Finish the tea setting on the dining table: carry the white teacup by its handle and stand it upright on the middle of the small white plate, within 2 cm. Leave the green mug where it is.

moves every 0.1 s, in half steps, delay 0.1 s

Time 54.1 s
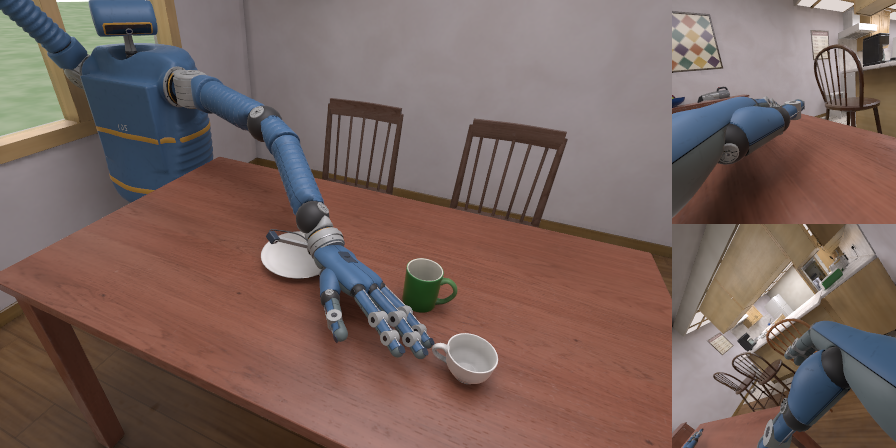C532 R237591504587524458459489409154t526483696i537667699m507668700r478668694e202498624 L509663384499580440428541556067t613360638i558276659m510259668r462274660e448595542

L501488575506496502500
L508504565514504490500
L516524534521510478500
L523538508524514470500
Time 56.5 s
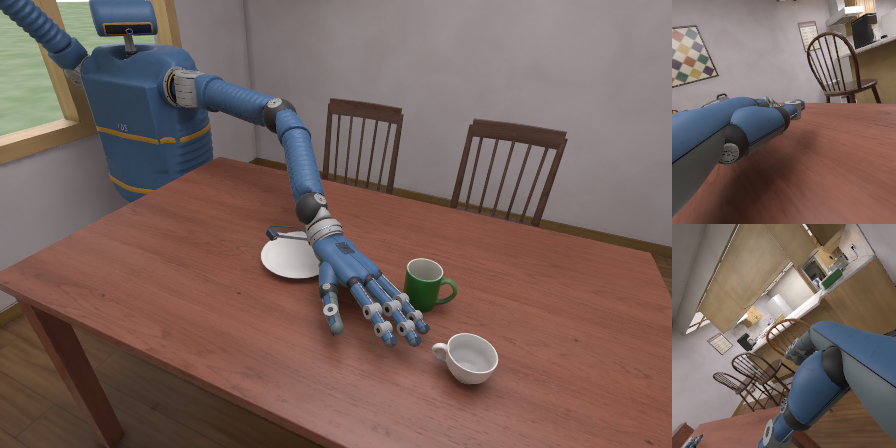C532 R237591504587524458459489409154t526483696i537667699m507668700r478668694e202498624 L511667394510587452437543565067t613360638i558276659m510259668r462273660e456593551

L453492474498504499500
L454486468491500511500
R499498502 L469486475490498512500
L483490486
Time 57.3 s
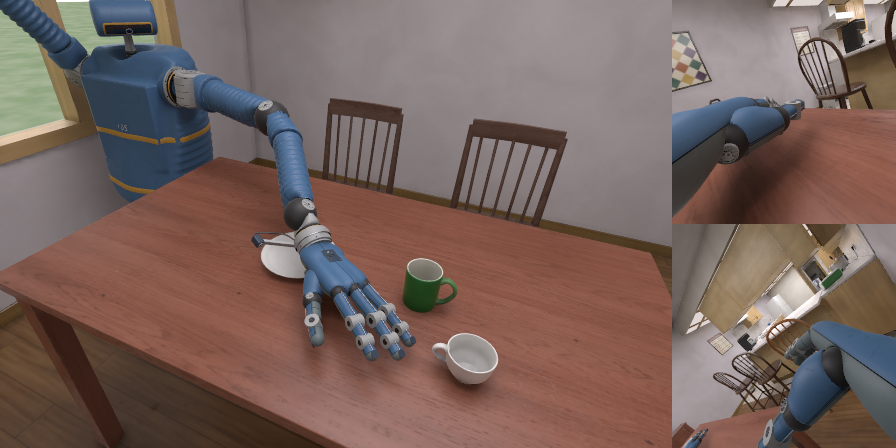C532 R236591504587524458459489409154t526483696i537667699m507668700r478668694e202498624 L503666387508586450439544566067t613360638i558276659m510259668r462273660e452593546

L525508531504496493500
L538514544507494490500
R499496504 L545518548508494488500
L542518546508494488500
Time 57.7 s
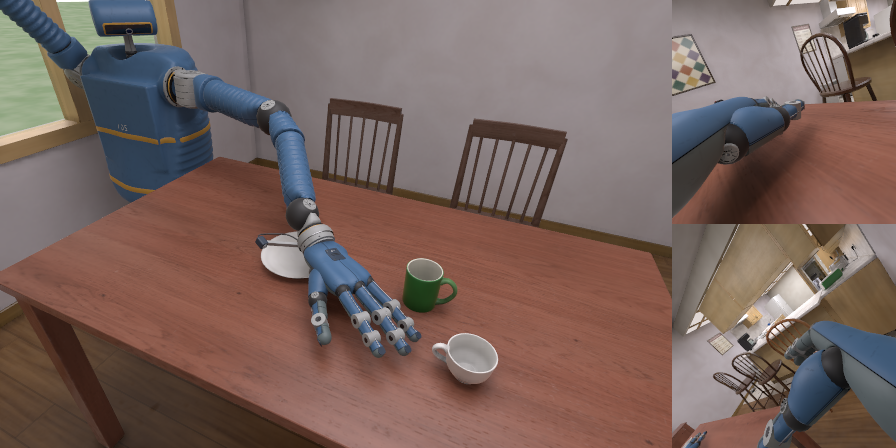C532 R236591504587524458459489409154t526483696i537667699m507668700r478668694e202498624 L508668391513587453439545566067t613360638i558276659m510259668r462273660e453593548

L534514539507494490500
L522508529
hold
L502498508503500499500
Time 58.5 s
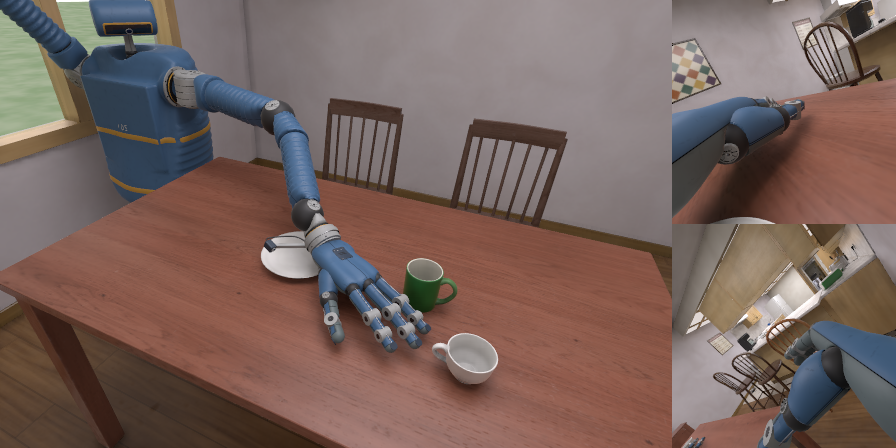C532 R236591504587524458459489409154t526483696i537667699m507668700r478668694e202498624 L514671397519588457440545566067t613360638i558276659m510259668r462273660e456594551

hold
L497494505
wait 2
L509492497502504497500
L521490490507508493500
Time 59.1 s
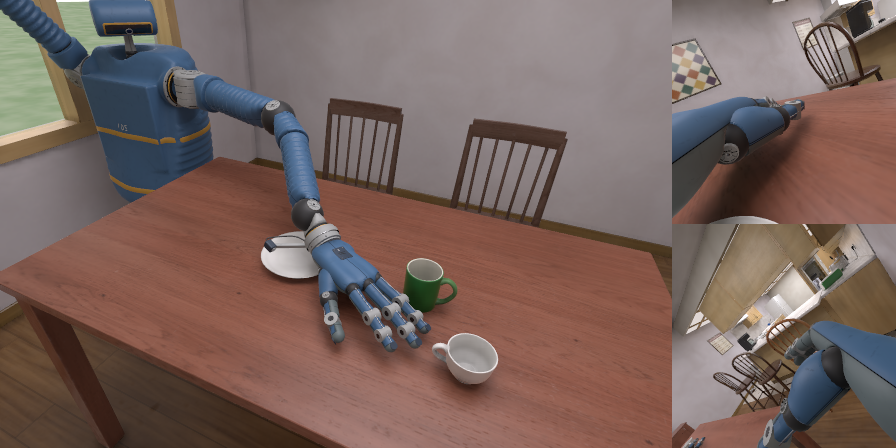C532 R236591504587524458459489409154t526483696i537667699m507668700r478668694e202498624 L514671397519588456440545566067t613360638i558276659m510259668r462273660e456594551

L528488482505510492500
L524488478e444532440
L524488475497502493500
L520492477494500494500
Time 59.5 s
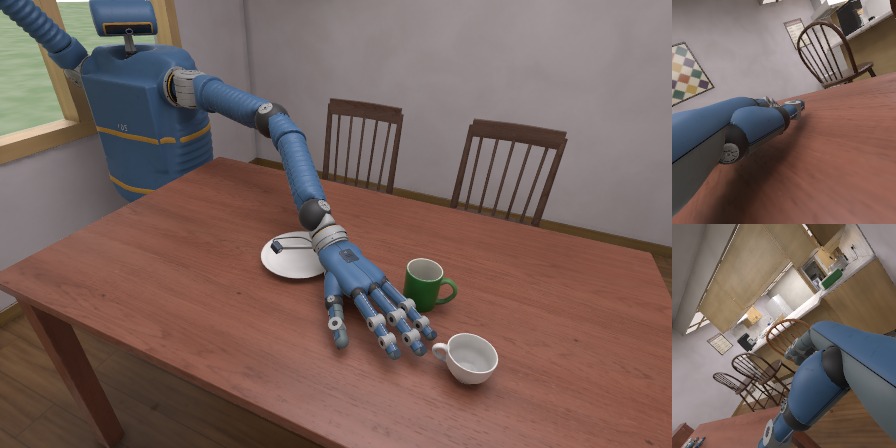C532 R236591504587524457459489410154t526483696i537667699m507668700r478668694e202498624 L518670394519589459445544571067t613360638i558276659m510259668r462273660e449596543

L516496482
L514496490
L513496502
L511494512
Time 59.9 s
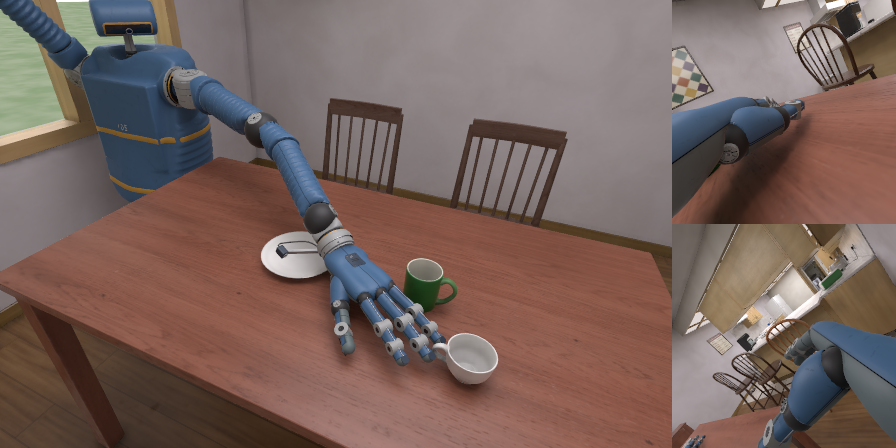C532 R236591504587524457459489410154t526483696i537667699m507668700r478668694e202498624 L521670390520588457446546570067t613360638i558276659m510259668r462273660e444601538

L507490522498496499500
L504490531
L498490537500496500500
L492494535502498501500
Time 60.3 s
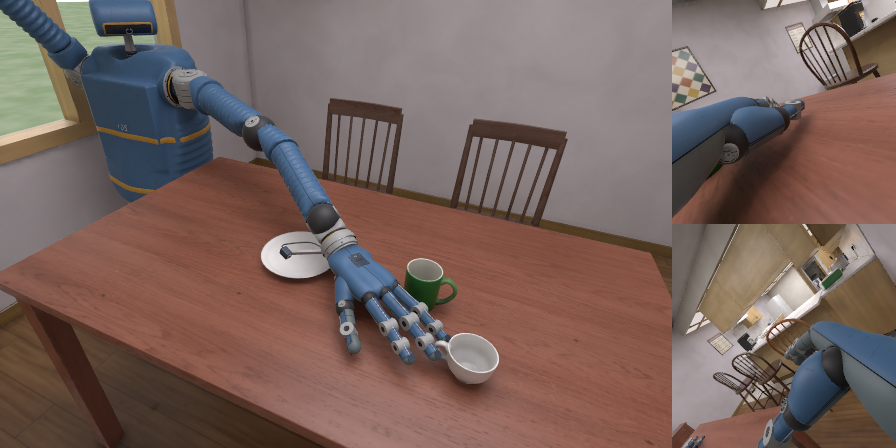C532 R236591504587524458459489409154t526483696i537667699m507668700r478668694e202498624 L524670392521588457445547569067t613360638i558276659m510259668r462273660e446600540

L490494527502498501500
L490494520
hold
hold
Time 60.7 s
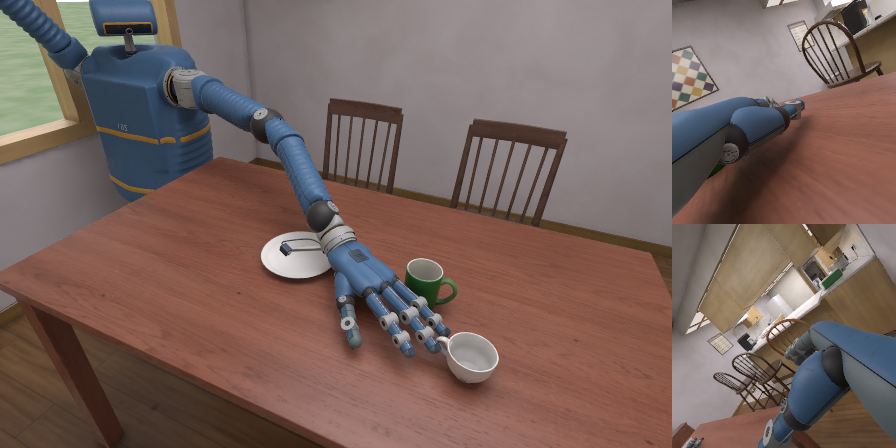C532 R236591504587524458459489409154t526483696i537667699m507668700r478668694e202498624 L524670395522588458444547569067t613360638i558276659m510259668r462273660e449597543

hold
hold
L497498501
L502498494497502501500
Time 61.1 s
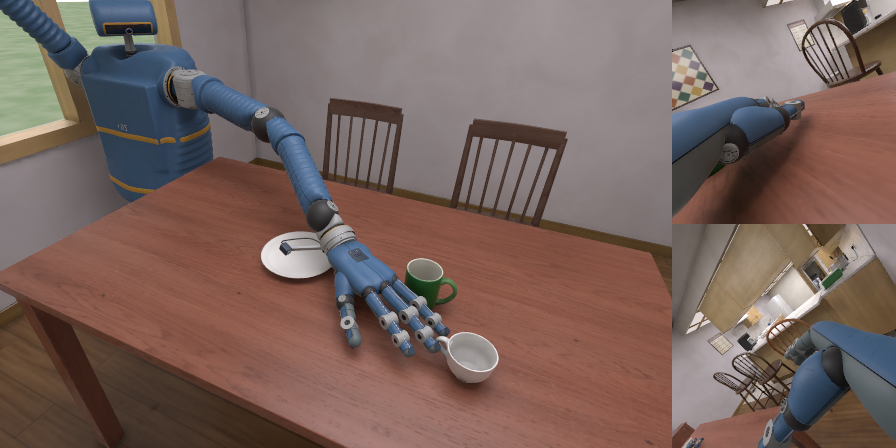C532 R237591504587524458459489409154t526483696i537667699m507668700r478668694e202498624 L524670395521588458444546569067t613360638i558276659m510259668r462273660e449597544

L499496490
L495494492
L487492494497500498500
L478492493
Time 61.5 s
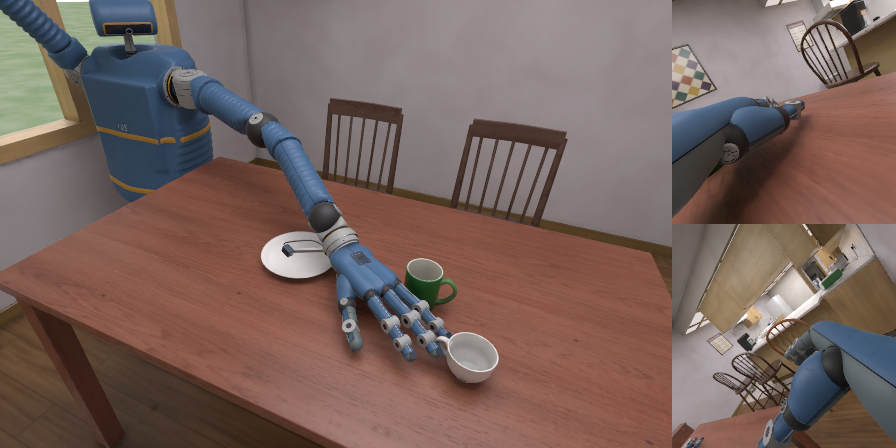C532 R237591504587524458459489409154t526483696i537667699m507668700r478668694e202498624 L525671393520588457445546569067t613360638i558276659m510259668r462273660e445601540

L474494493499502497500
L471492493
L470494495
L472494499500502500500
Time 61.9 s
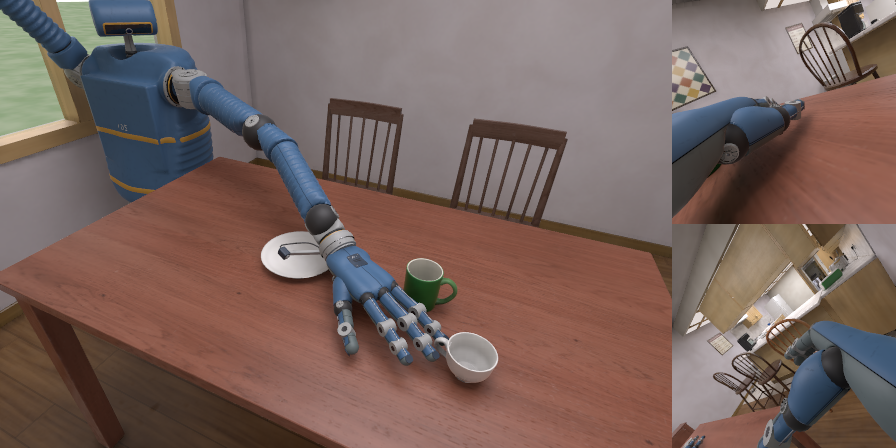C532 R236591504587524458459489409154t526483696i537667699m507668700r478668694e202498624 L522671390520588457446547569067t613360638i558276659m510259668r462273660e442601537

L478494505
hold
hold
hold
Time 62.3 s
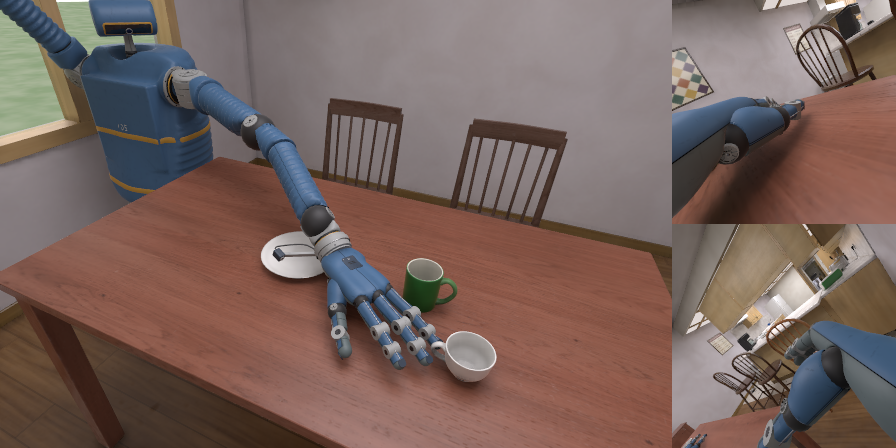C532 R236591504587524458459489409154t526483696i537667699m507668700r478668694e202498624 L520671389520588457446547570067t613360638i558276659m510259668r462273660e442601537

hold
hold
hold
L493488507495494504500
L494486506491488506500e489494491
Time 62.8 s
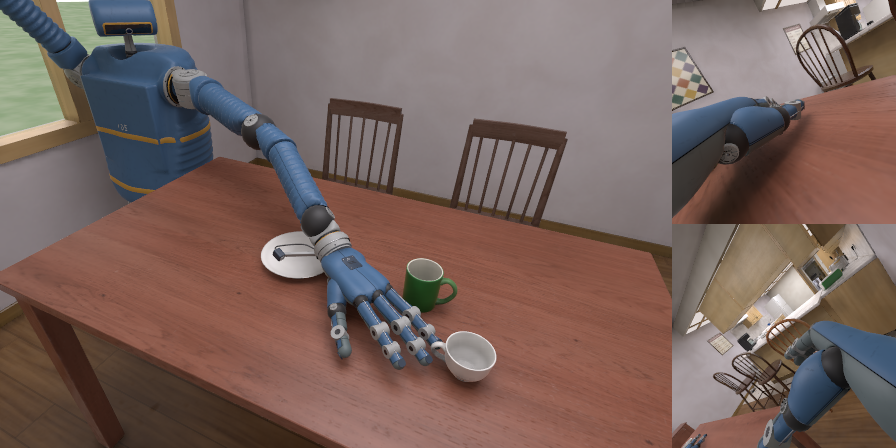C532 R236591504587524458459489409154t526483696i537667699m507668700r478668694e202498624 L519671389520588456446547570067t613360638i558276659m510259668r462273660e443601537

L497486508490486508500
L503488514493486507500
L505490525497488505500
L505490537501490503500
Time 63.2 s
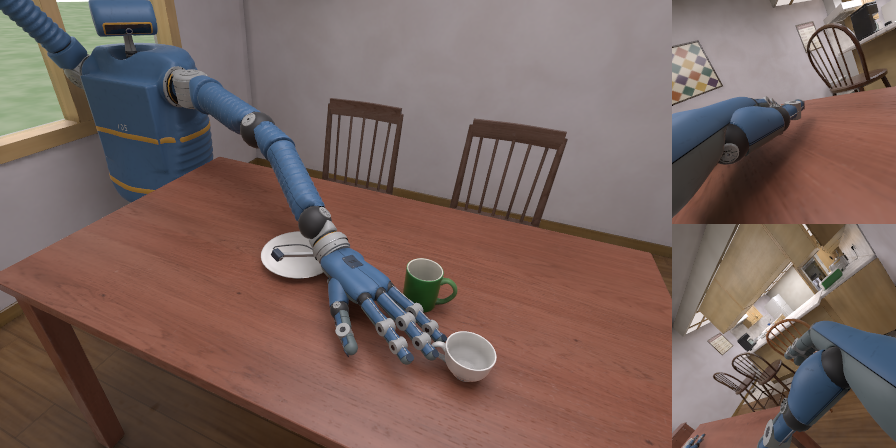C532 R236591504587524458459489409154t526483696i537667699m507668700r478668694e202498624 L520670388519587454439547563067t613360638i558276659m510259668r462273660e442599537

L502488544502492501500
L498488544
L498490525
L499494502500502500500
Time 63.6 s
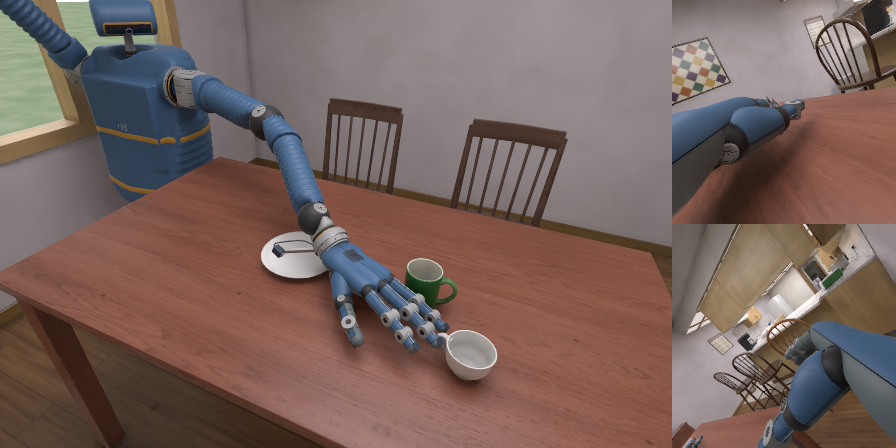C532 R237591504587524458459489409154t526483696i537667699m507668700r478668694e202498624 L522668393522587455436547560067t613360638i558276659m510259668r462273660e448595542

L496498483
L491494477498502499500
L483492479497502498500
L475488484497502498500
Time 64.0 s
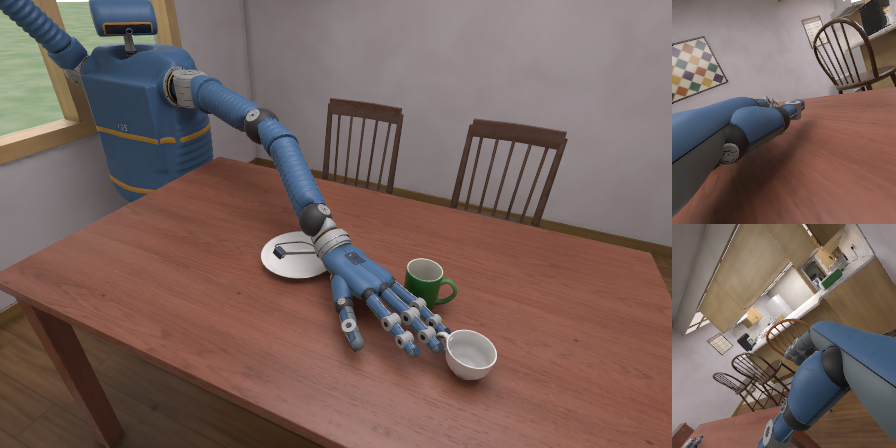C532 R236591504587524458459489409154t526483696i537667699m507668700r478668694e202498624 L522669390520587455436547561067t613360638i558276659m510259668r462274660e443597538

L469490485
L464492486499504497500
L459494485
L459494485501504498500
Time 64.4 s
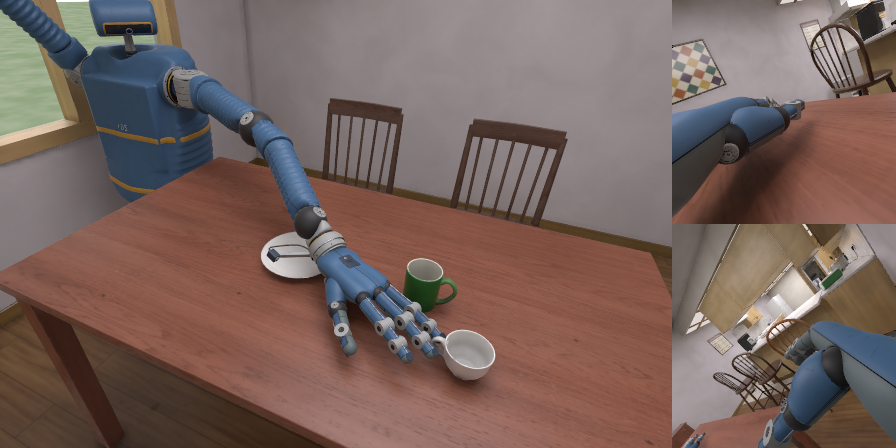C532 R236591504587524458459489409154t526483696i537667699m507668700r478668694e202498624 L518669386520586454438548562067t613360638i558276659m510259668r462273660e441598535

L467494493500504500500
hold
hold
hold
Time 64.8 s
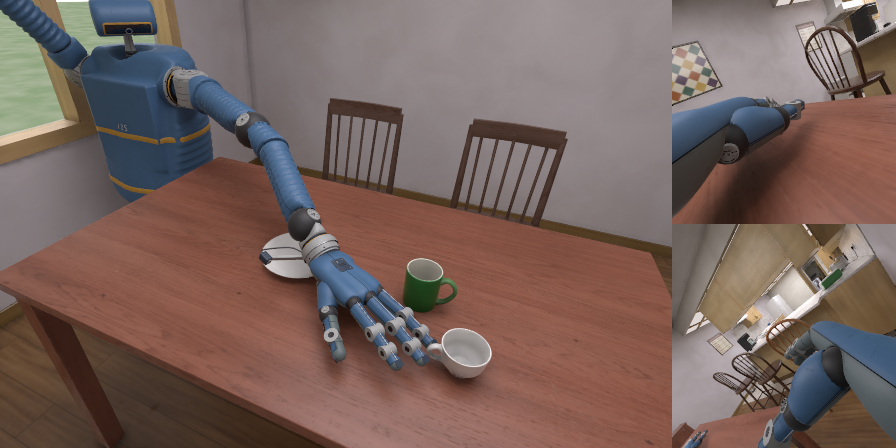C532 R236591504587524458459489409154t526483696i537667699m507668700r478668694e202498624 L514669384519587454439547563067t613360638i558276659m510259668r462274660e439598534

hold
hold
hold
L504494517497498501500
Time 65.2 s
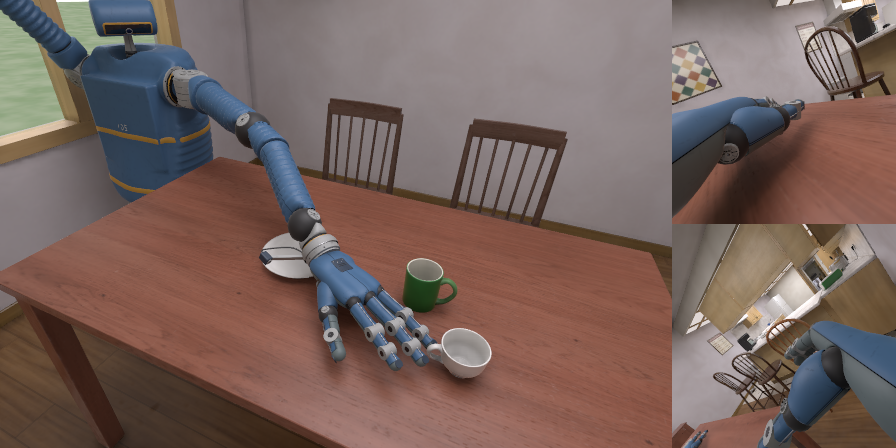C532 R236591504587524458459489409154t526483696i537667699m507668700r478668694e202498624 L514669384519587454439547563067t613360638i558276659m510259668r462273660e439599534

L512496522496496502500
L516498530
L515496536499496502500
L507492548503496502500
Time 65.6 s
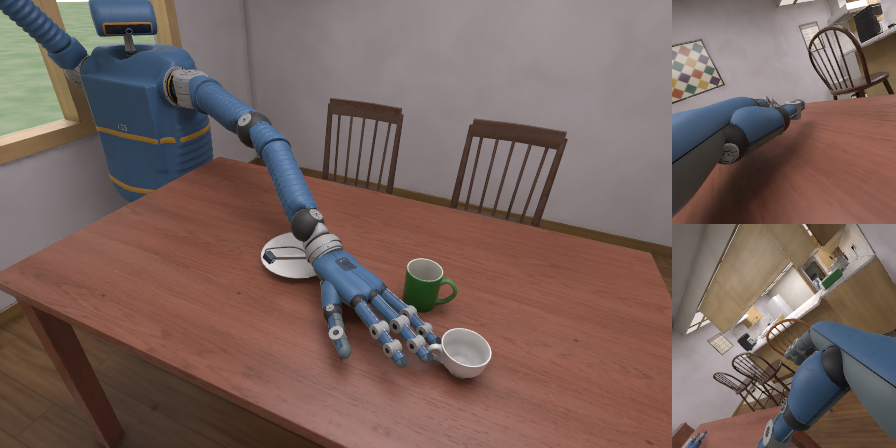C532 R236591504587524458459489409154t526483696i537667699m507668700r478668694e202498624 L517669385519586453438548562067t613360638i558276659m510259668r462273660e440599535

L500488562
L500486567504498505500
L501488565504498505500
L504494538
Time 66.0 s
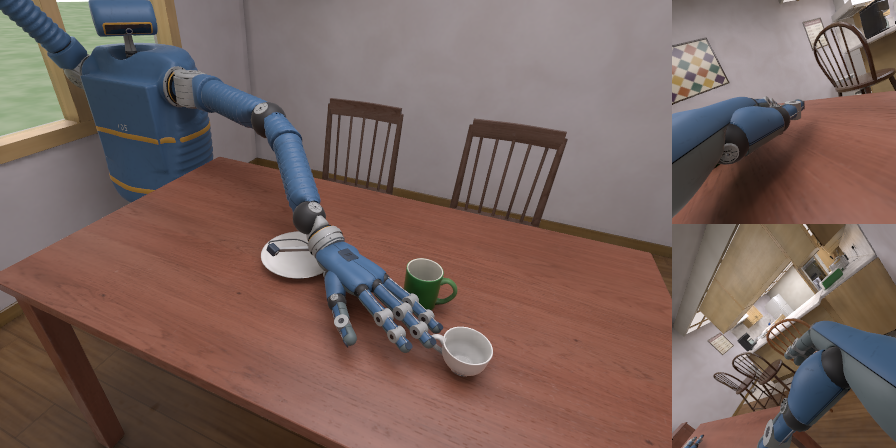C532 R236591504587524458459489409154t526483696i537667699m507668700r478668694e202498624 L519667394520587454435547560067t613360638i558276659m510259668r462273660e452593546

L506500506501500503500
L497500479500502500500
L485496464498502499500
L472492465498502496500
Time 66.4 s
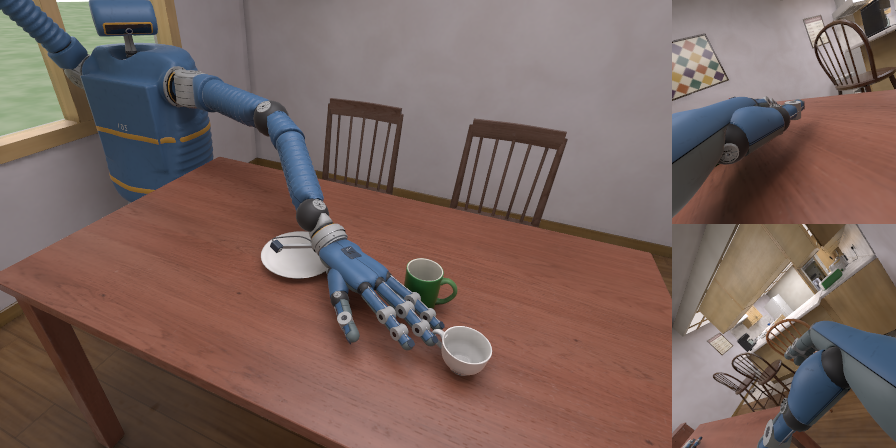C532 R236591504587524457459489410154t526483696i537667699m507668700r478668694e202498624 L519668394518587455435545561067t613360638i558276659m510259668r462274660e451593545

L463490469498504496500
L455492473
L456494476498504499500
L463496483
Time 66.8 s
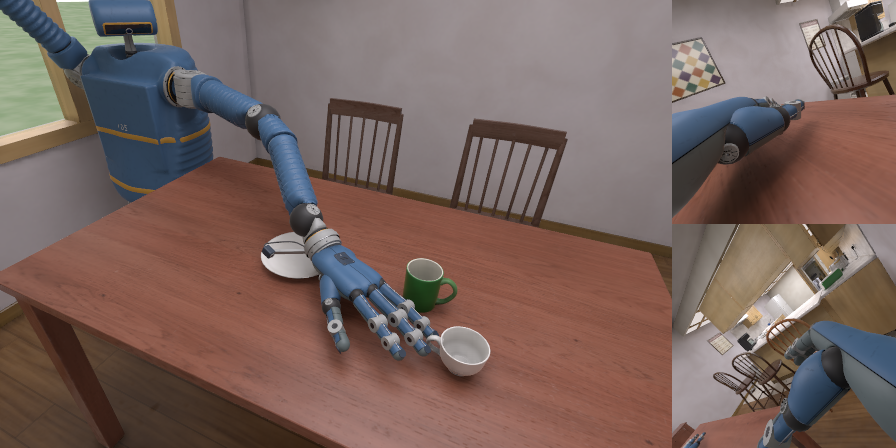C532 R237591504587524458459489409154t526483696i537667699m507668700r478668694e202498624 L514668388519587454437547562067t613360638i558276659m510259668r462273660e446594540

hold
hold
L493496507
hold
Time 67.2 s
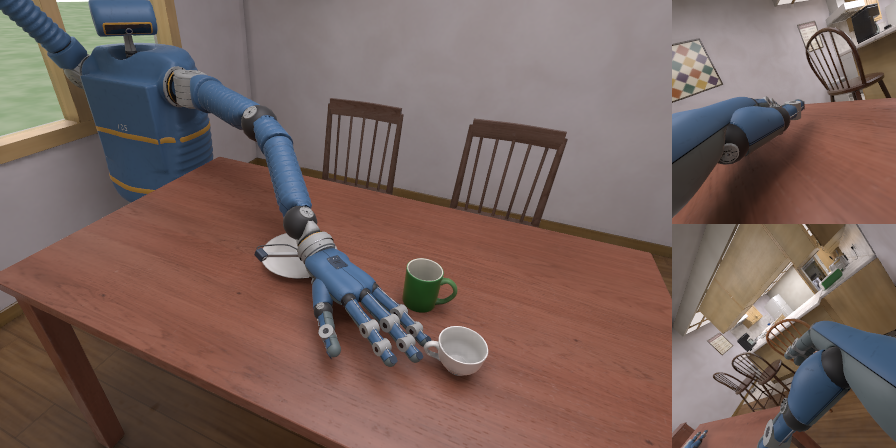C532 R236591504587524458459489409154t526483696i537667699m507668700r478668694e202498624 L511668385518587453437547562067t613360638i558276659m510259668r462273660e443594537

hold
hold
L517500518505502496500
L536502526508502491500
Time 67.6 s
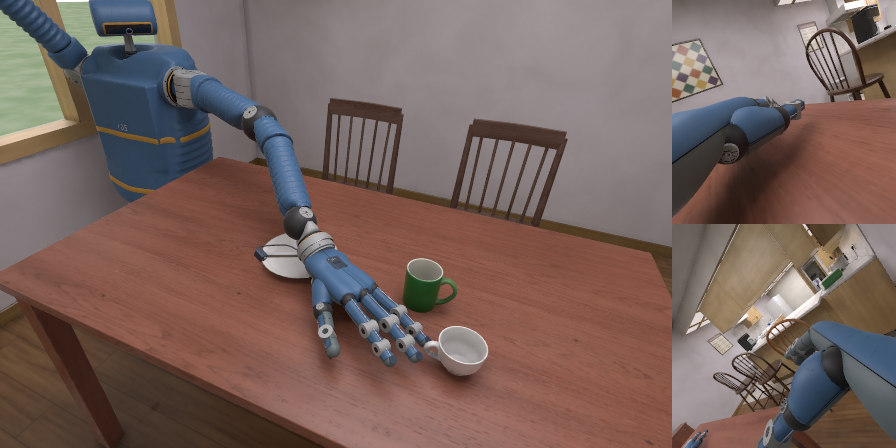C532 R236591504587524458459489409154t526483696i537667699m507668700r478668694e202498624 L511668385518587453438547562067t613360638i558276659m510259668r462273660e443594537

L538500530508498491500
L525496528505494496500
L510492535501492498500
L501492546501490498500
